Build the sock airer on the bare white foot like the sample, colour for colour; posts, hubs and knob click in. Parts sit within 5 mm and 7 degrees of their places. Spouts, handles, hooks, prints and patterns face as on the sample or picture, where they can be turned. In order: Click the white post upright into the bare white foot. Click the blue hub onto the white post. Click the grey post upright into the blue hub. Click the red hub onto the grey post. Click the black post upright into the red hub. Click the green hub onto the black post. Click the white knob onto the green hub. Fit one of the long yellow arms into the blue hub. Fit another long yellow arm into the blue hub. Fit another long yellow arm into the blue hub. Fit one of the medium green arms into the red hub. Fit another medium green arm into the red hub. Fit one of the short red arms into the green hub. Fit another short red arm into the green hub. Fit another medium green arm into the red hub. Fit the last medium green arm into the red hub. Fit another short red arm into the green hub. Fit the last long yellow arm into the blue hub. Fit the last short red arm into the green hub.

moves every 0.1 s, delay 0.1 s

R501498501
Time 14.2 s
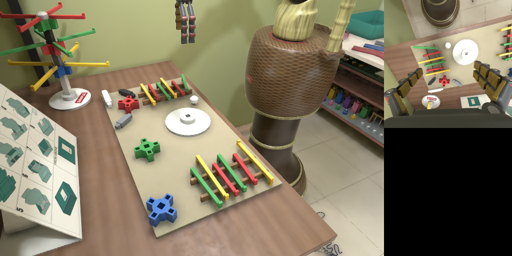C538 R489578487499600500525500403132e568448521

B502505500
B508516500
B515531500
B521542500
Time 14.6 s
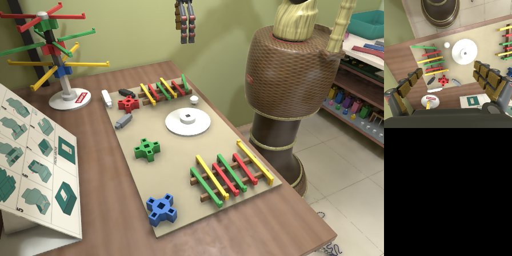C538 R489577484499600499525499403132e568448519

R500501495 B524548500
B523545501
B518536501
R503496506 B510520500
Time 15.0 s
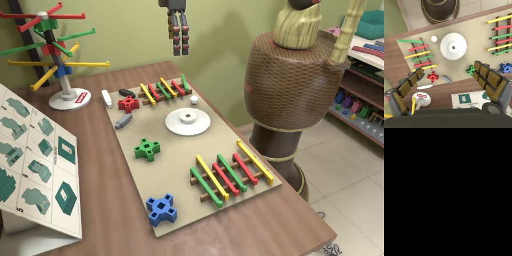C538 R484578461500600500525500403132e563448499

hold
hold
hold
hold
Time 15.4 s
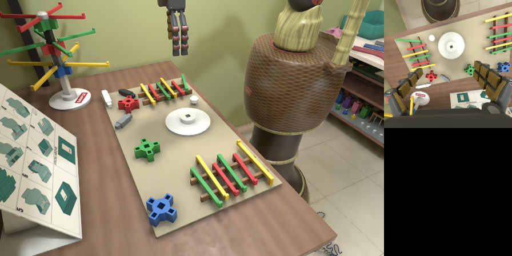C538 R484577461499600499525500403132e563447495

hold
hold
hold
hold
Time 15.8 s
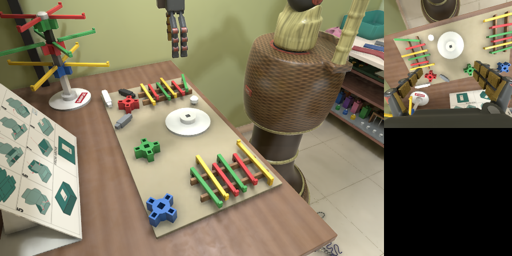C538 R484578459500600500525500403132e562448494

R494502505500500500460
R484508507500502500460
R471517511500506502460
R461523515499511504500
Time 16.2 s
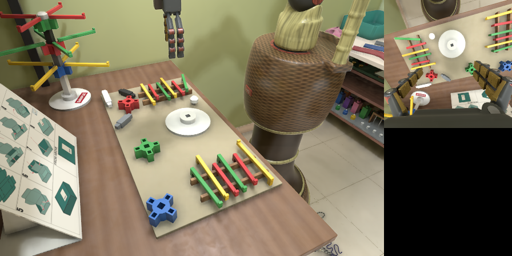C538 R480580461500600500523500403131e560449494

R454529520499518507460
R451531522499526509460
R449532522500531511460
R448532522502533512460
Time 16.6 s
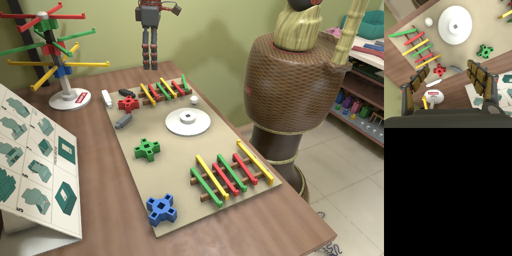C538 R461592468491600500495500400100e547456493

R448533521503534512460
R449533522504534512460
R449533522506534512460
R449533522507533511460
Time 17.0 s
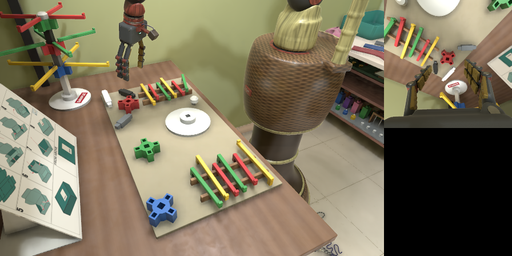C538 R440606476480597512450500413088e532468491

R449535521508533510460
R451535521508531509462
R456534519507526507500
R462531517505519505500
